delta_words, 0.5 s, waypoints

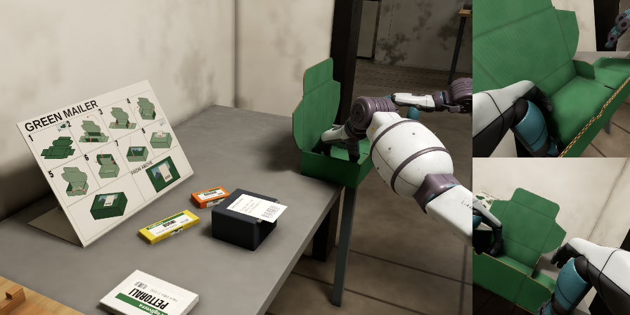R 479 516 1360, -53 84 10, -74 -51 44, 99, tips 21 -2 153, 30 117 155, 6 118 154. L 300 572 1179, 10 99 13, 65 3 -76, 64, tips 21 -16 153, 30 -100 155, 6 -100 154. Base. Camera 596, 0 42 91, 100 0 0

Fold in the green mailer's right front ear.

R left 67 up 4 away 15 tipnear 2 tipleft 1 close 15t500508500i500492500m500493500 L left 1 down 16 tipaway 0 open 1t499499500i500500500m499494502 B500500500
